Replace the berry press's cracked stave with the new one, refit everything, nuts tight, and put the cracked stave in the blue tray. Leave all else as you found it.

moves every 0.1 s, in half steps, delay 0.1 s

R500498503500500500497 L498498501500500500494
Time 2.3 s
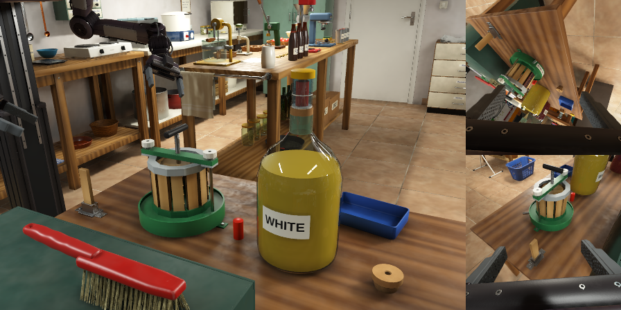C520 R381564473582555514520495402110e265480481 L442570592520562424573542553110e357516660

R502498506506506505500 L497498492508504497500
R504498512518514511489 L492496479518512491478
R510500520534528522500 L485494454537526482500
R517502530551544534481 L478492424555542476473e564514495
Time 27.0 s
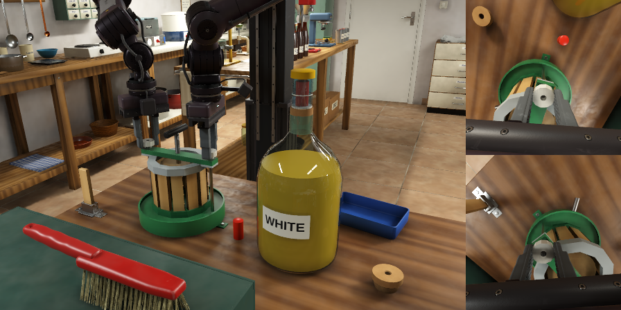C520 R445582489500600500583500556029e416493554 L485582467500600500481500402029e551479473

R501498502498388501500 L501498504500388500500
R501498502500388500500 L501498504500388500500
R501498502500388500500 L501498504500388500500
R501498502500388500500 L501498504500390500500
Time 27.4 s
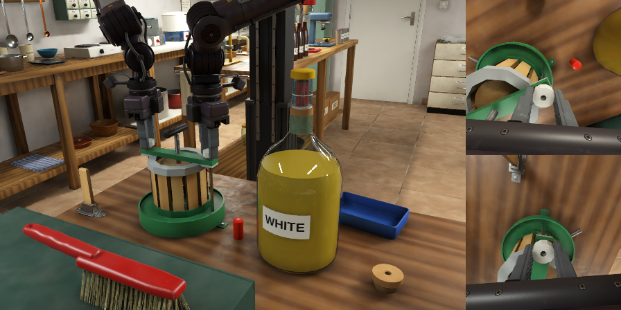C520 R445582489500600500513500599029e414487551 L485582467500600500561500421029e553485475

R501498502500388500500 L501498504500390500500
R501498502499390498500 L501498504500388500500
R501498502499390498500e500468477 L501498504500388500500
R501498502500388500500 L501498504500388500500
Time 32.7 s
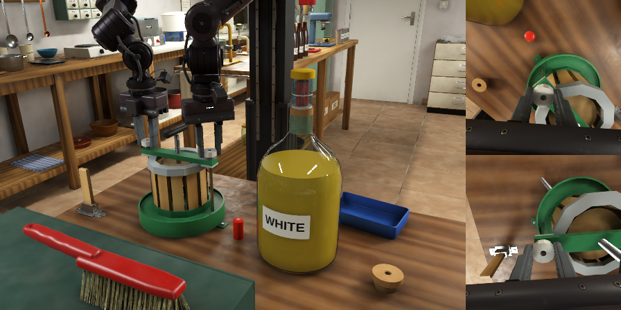C520 R445582488500600500588500453029e419499556 L485582468500600500404500471029e544467470

hold
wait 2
R502498503500454500500 L501498502500454500500
R502498503500406500500 L501498502500408500500
R502498503498390501500 L501498502500390500500
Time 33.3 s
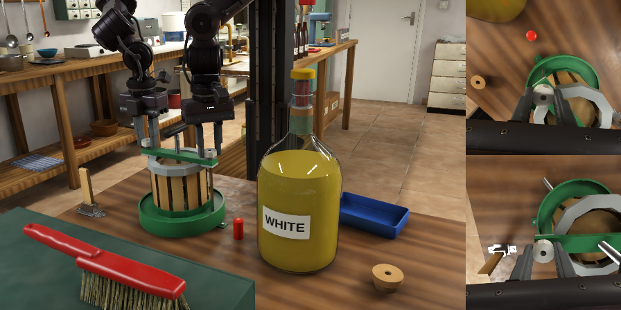C520 R445582488500600500594500465029e418498556 L485582468500600500409500458029e545468470

R502498503500390500500 L501498502500390500500
R501498502500390500500 L501498502500390500500
R500498503500390500500 L502498503500390500500
R500498503500390500500e490470483 L502496503500390500500
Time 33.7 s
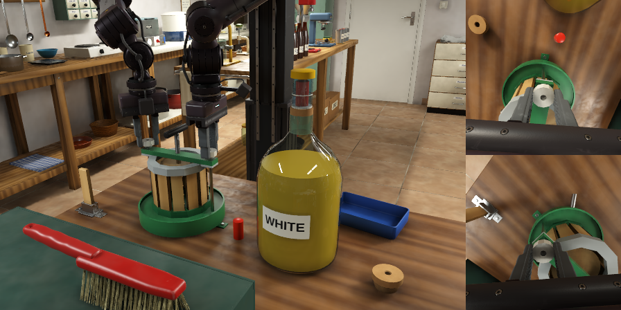C520 R445582488500600500589500546029e416493554 L484582467500600500469500405029e549475471

R500496503500390500500 L502496503500390500500
R500496503500390500500 L502496503500390500500
R500496503500390500500 L502496503500390500500
R500496503500390500500 L502496503500390500500
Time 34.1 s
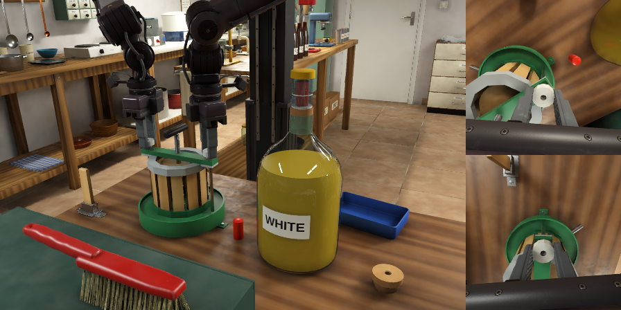C520 R445582489500600500525500597029e413488551 L485582467500600500550500413029e552481473

R501496502500390500500 L502496506500390500500
R501496502500390500500 L502496506500390500500
R501496502499390498500 L502496506500390500500
R501496502500390500500e502466479 L501496504500390500500e497516510
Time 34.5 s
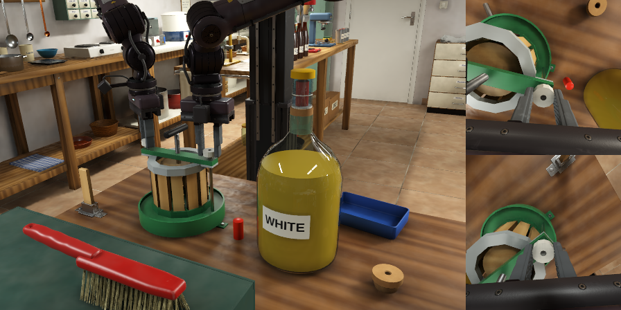C520 R445582489500600500445500583029e412482548 L485582467500600500598500479029e554487476

R501496502500390500500 L499494506500390500500
R501496502499390498500 L499494506500390500500
R501494502500390500500 L499494506500390500500
R501494502500390500500 L499494506500390500500
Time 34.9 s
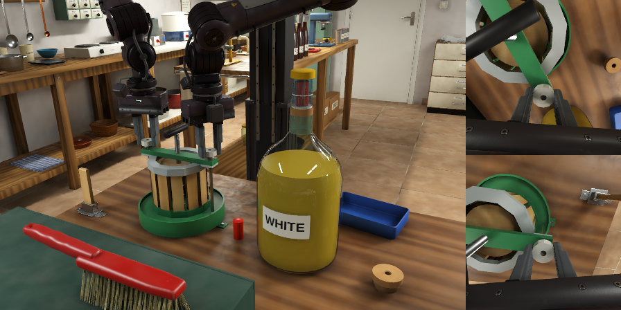C520 R445582489500600500401500515029e412476544 L485582467500600500581500559029e555491479

R501494502500390500500 L499494506500390500500
R501494502500390500500 L498494504500390500500e494510509
R501494502500390500500 L498494504500390500500e492502503
R501494502500390500500 L498494504500390500500e493498500
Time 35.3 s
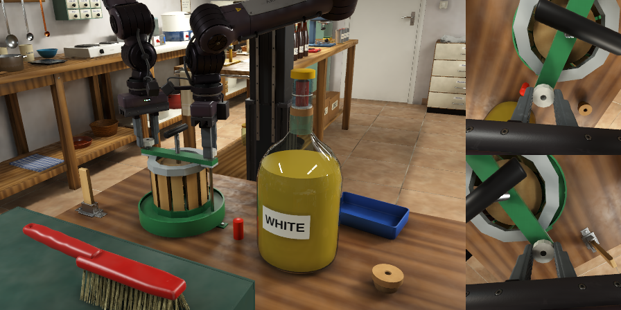C520 R445582489500600500422500437029e413469541 L485582467500600500510500599029e556496482

R501494502500398500500 L500494503500398500500e496500501
R501498502500436500500 L500498503500436500500
hold
hold
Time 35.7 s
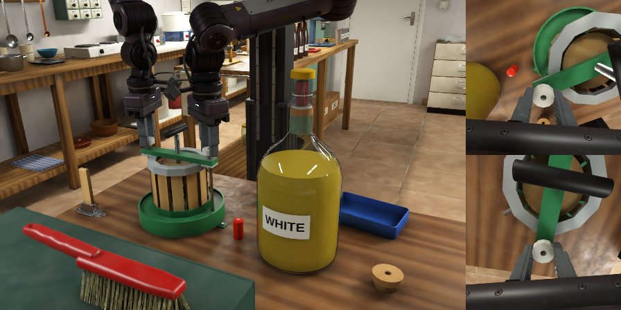C520 R445581489500600500480500402029e415463537 L485581468500600500445500583029e555496482

R500498503500500500500
hold
R500496503 L500496503
R502484503 L500484503e497486490
R503472508500502500500 L502474503e502476483
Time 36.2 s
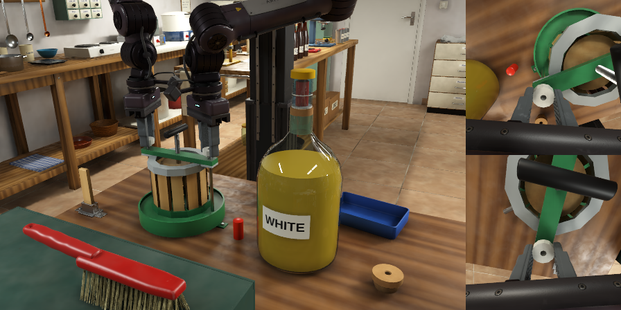C520 R445581488500600500482500402029e415463537 L485581468501600500444500583029e555496482

R511480532500516500500 L518480517498496501500e517478482
R519498558500532500500 L537498532500494500500e533484488
R528530581500544500500 L555534544500492500500e544492495
R533558590500550500500 L564566552500490500500e550510507
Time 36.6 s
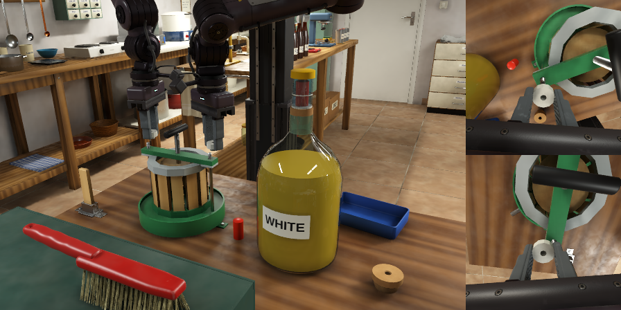C520 R447578495500600500470500405029e411462540 L488578471500600500442500581029e560492479

R531582589500546500500 L564588552501492502500
R529592578500542500500 L556594545501492502500
R526600568500538500500 L551600542500492500500
R520602560500534500500 L546600538500494500500
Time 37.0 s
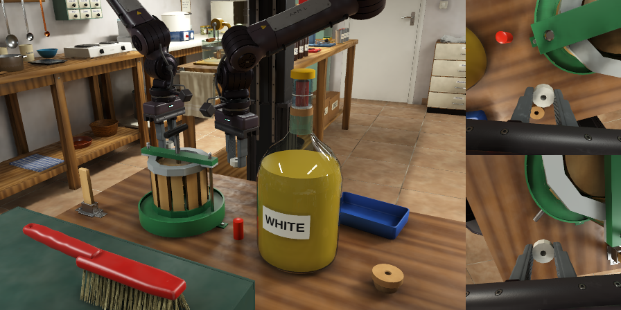C520 R454594513500600500439500421029e409475547 L501596481500600500437499577029e571497483

R513598540500522500500e534562509 L536592531500496500500
R507588520499510498500e539558506 L524578522498496501500
R504560505e527546512 L514552512
R500532503e514530512 L505528504
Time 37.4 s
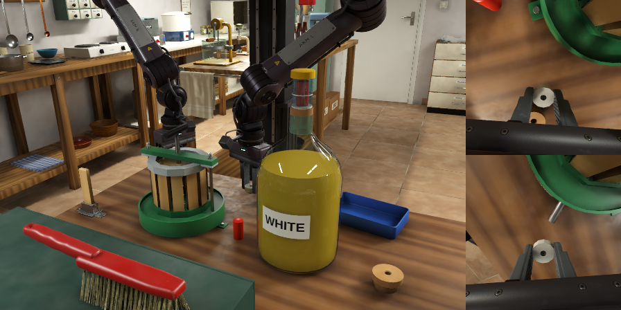C520 R457616522500600501426501433029e416490550 L509616488500600500434500575029e572503489

R500512500e506514505 L500510500
L500502503
hold
hold
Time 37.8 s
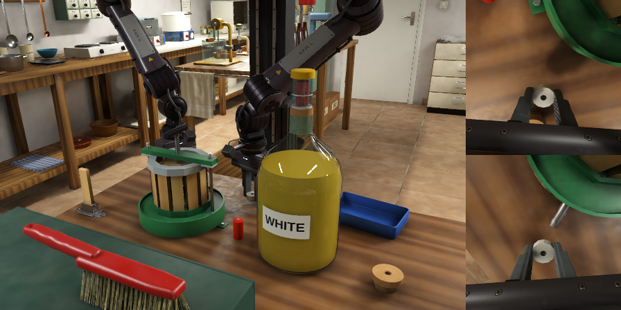C520 R457621522500600500426501433029e418494552 L510620488500600500433500575029e571505490

hold
R500512503 L501512502
R500526503498500501500 L501524502
R501526502 L501524502
R498518501498500501519 L501516502500500500519
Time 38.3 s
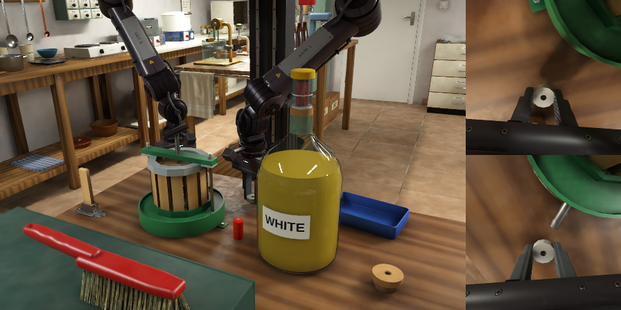C520 R457624522500600500426500433029e420496552 L510624488500600500433500575029e569506492

R500508503 L501508502
R501502502500500500500
hold
hold
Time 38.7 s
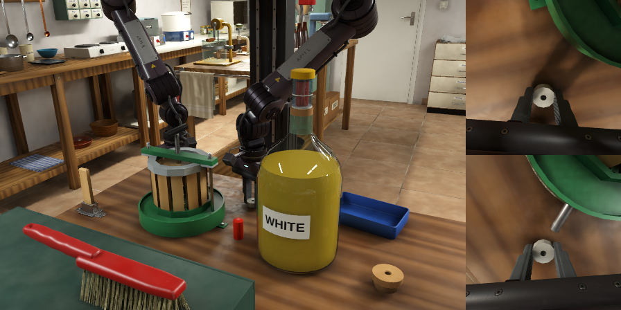C520 R457626522500600500426500433029e421497552 L510625488500600500433500575029e569507492

hold
hold
hold
hold
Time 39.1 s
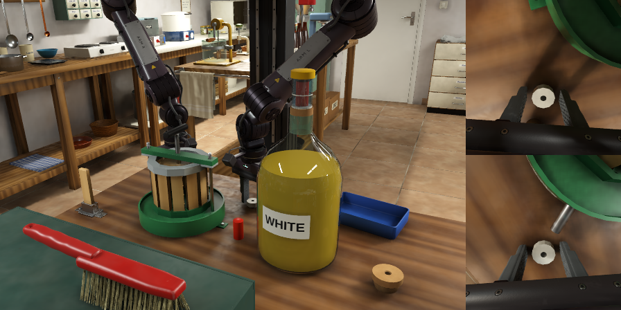C520 R457626522500600500426500433048e421497552 L510626488500600500433500575048e569507492

hold
R500480503 L501484502
R500454503 L501466502
R500424500 L500440500
R500400500 L501418502498502501497
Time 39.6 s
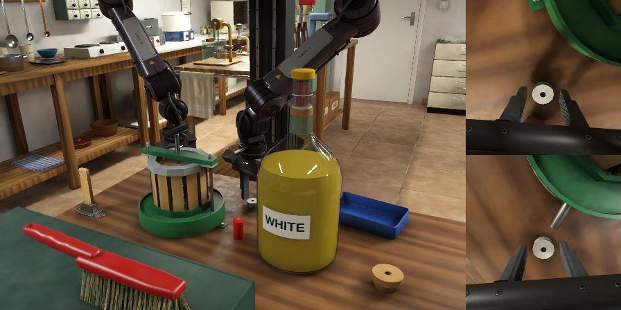C520 R457621522500600500426500433048e418494552 L510622488500600500433500575048e571506491

R502382493498508501500 L508404497493508510500
R507376482497518502500 L517398492484514522500
R511380462492534503500 L523398490478518531500e608428491
R514386445488548504500 L524406492477518532497e604424502
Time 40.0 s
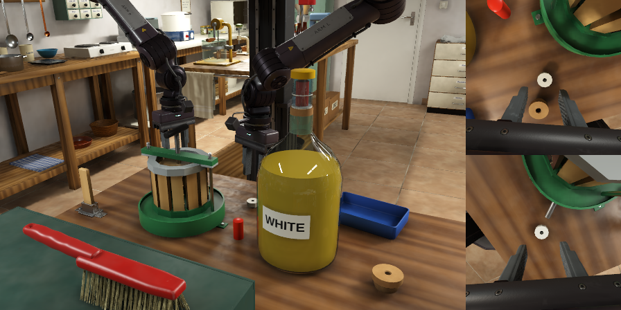C520 R457597520499600498422498438048e408482553 L512602487491599494438499578045e586497487

R515388434484556505500 L518428494481514524500
R515394426482562503500 L509456496488510517500
R519412411477574500500 L503480498
R521432397470586497500
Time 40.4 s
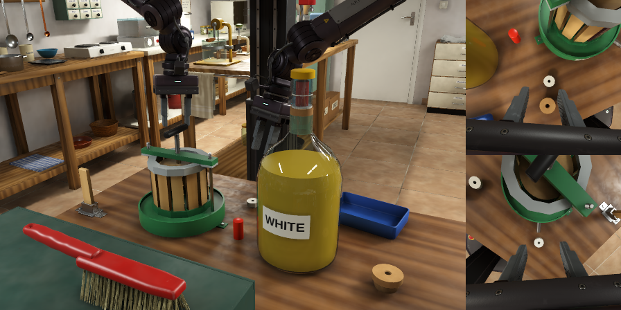C520 R461573506494599488404491475048e406475550 L516587485472594483447500585042e603484489

R523462393467590492500
R519488398467584490500 L500498503
R510520433480552493500
R498542467
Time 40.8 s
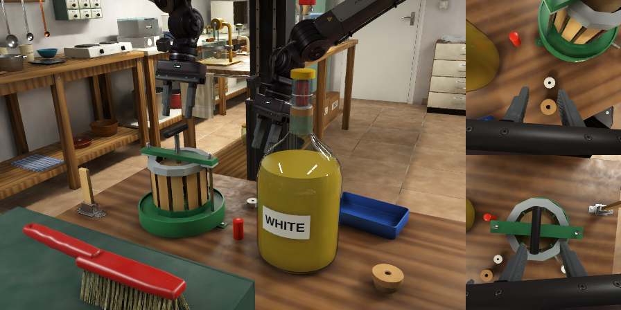C520 R465564483485595472408498539048e415477542 L515586485471594483447499585042e604483489

R490546487497502500500e512510496
R491536494497500500460
R495520496
hold
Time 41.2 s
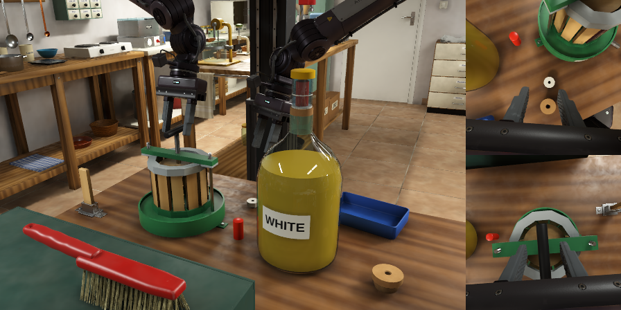C520 R464572477484594470412500547048e419480541 L516586485471594482447500585042e604483489

hold
hold
hold
hold
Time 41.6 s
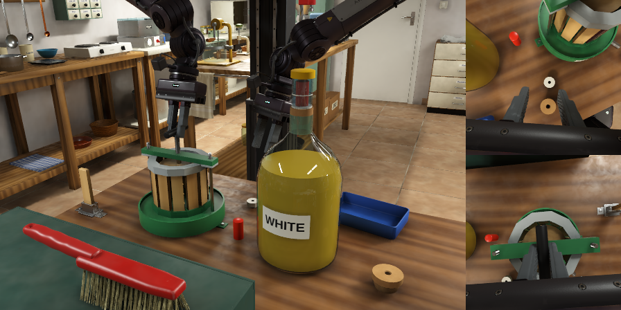C520 R464573477484594470412500547015e419481541 L516586485471594483447499585042e604483489

hold
hold
hold
L498500504
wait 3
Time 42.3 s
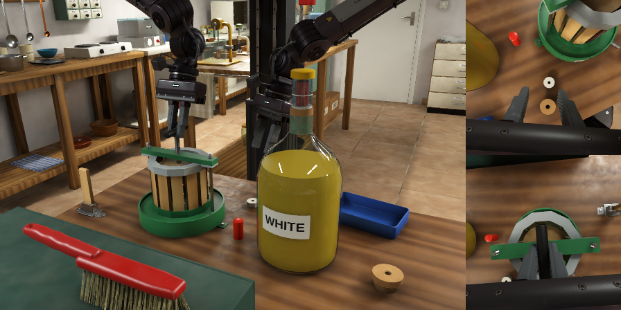C520 R464573477484594470412500547015e419481541 L515586485471594483447500585042e604483489

R500486503
R500472503 L497498502
R500458503 L482492496
R498450507 L462486486
R484442519 L434476472
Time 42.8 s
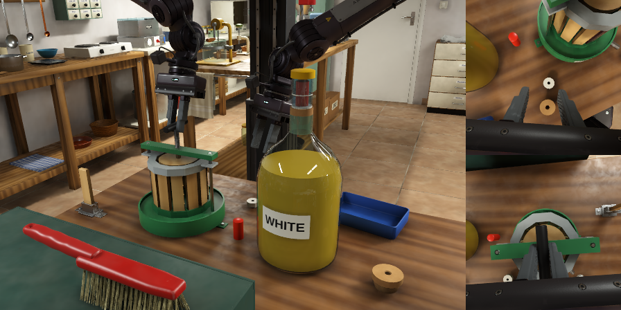C520 R464569477484594470412500547015e418479541 L514586485471594483447499585042e603484489

R468438534 L407468459
R445442556 L392462456e409522465
R428450574e430450557 L389462455e402516466
R419466585e428450571 L395468456e402512473
